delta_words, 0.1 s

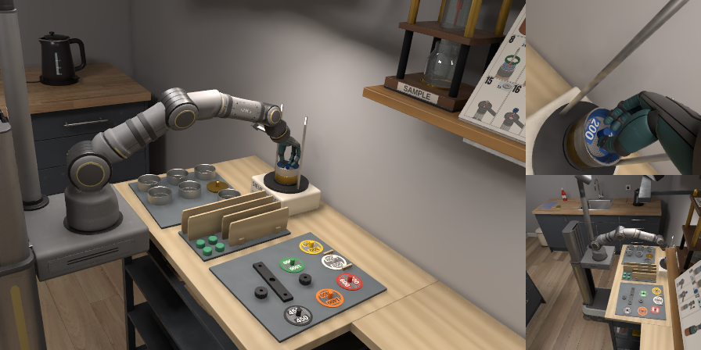R 136 676 1483, 0 100 0, 83 0 55, 18, tips 12 23 105, 20 53 106, 5 54 106. Base. Camera 1663, 4 44 90, 100 -8 0

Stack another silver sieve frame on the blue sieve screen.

R left 10 up 22 near 2 tipaway 0 open 32t501482500i500519500m501518500 B500500500
